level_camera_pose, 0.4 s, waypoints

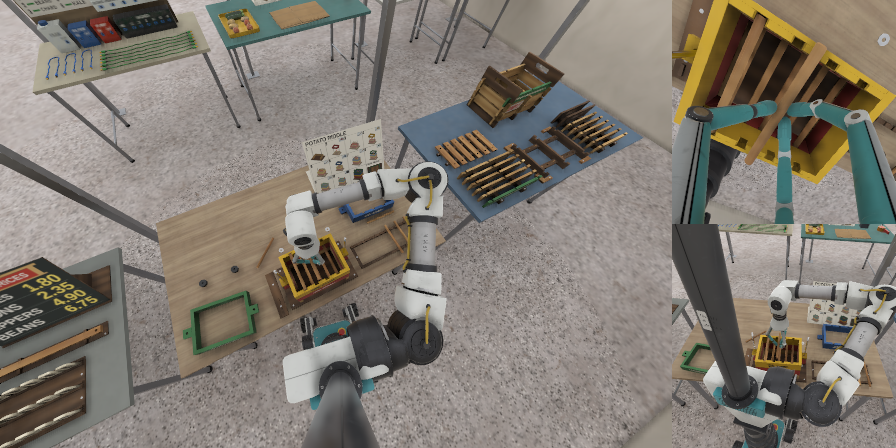R -95 848 257, 1 100 1, 89 -1 45, 11, tips 0 -16 200, 8 6 200, -8 5 199. Base. Camera 1053, 0 90 44, 100 0 0
R476712314501600501589499545011t500500500i500500500m500500500 B500500500

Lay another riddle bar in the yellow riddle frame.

R476716313500600500589500545000t500505498i499496499m501496499
